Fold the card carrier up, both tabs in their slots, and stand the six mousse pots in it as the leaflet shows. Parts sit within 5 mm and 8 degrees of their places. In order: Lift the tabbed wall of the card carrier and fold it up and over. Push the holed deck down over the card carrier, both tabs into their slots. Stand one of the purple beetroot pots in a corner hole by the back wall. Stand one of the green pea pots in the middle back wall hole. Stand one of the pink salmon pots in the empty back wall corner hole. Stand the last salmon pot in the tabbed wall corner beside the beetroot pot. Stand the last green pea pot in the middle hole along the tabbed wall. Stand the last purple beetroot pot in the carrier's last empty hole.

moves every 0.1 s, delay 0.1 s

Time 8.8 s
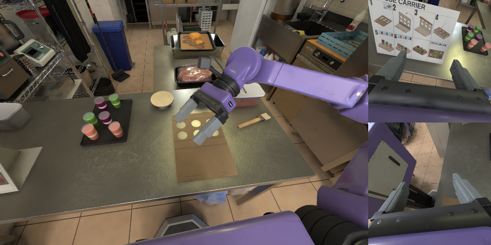C551 R502574304432551448455526585094e613553292 L324569240484552584598500519094e386605188 E490551

R498501516493510488500 L511495519497506508462
R496502524489515482500 L518493529496508511500
R495503533485521475500 L526492540494512515500
R494504539483526470500 L533492549493515518500
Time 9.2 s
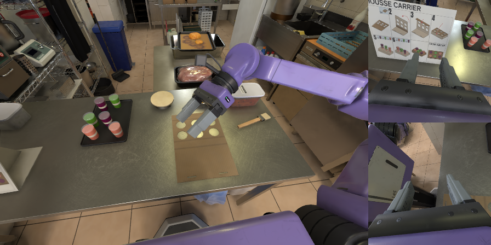C551 R501574308433555451465535587070e611551294 L326568245484553583599507514045e385605189 E490551

R494504542482531467500 L539494555493518519500
R494504543482534467500 L544496557494519518500
R495504543482536468500 L548499557495520517500
R495505543483538469500 L552502557496521515500
